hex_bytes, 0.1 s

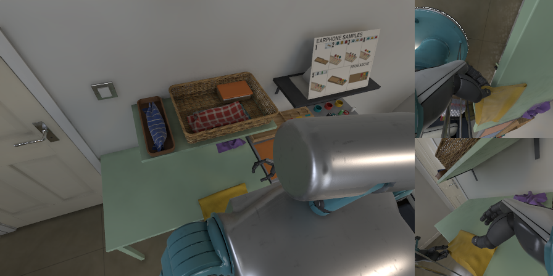R 314 936 446, -72 41 -55, -61 0 79, 44, tips 15 18 124, 21 76 126, 4 76 125. L 67 1096 253, 31 0 95, -5 -100 2, 0, tips 15 -43 123, 21 -54 125, 4 -53 124. Base. Camera 1095, 5 81 58, 100 -6 0

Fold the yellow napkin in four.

8008008008008008008BD80080080080080080080080080080280C7FF800800800FFF7F784C8338087C68198057E780C800800800
